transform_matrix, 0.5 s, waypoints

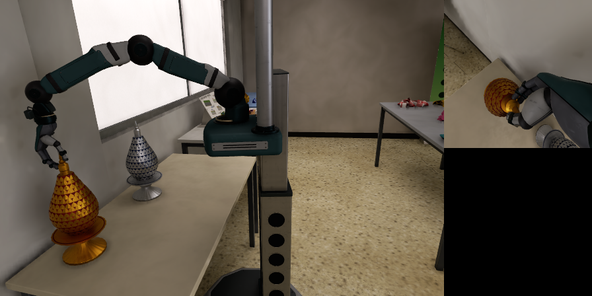R 638 214 369, -58 8 -81, 80 -10 -59, 29, tips 14 25 123, 24 68 125, 6 70 125. Base. Camera -9 1052 677, 10 -94 -31, -99 -8 -6
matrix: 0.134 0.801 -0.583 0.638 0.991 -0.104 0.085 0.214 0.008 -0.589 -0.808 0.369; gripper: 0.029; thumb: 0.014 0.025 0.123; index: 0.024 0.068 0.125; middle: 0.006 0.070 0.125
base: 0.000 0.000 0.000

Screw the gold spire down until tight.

matrix: 0.957 0.234 -0.170 0.634 0.289 -0.766 0.575 0.210 0.004 -0.599 -0.801 0.368; gripper: 0.015; thumb: 0.016 0.036 0.121; index: 0.023 0.063 0.124; middle: 0.007 0.061 0.122
